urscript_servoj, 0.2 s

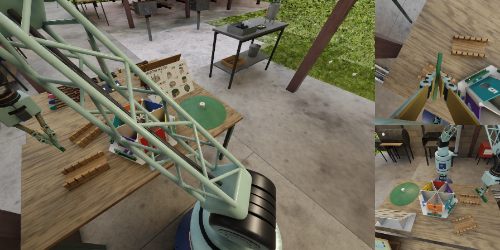R joints -30 45 85 1 50 7, 790 446 271, 0 2 -100, 38 -92 -2, 10. Torso joints 160. Base. Camera 42 162 848, 53 -40 -74, -61 -80 0
servoj([-0.5247, 0.7838, 1.4863, 0.0190, 0.8653, 0.1215])
rq_move(240)
set_torso([0.160])
set_base([0.000, 0.000, 0.0000])

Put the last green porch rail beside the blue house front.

servoj([-0.4671, 0.7706, 1.4748, 0.0155, 0.8997, 0.0562])
rq_move(255)
set_base([0.000, 0.000, -0.0001])
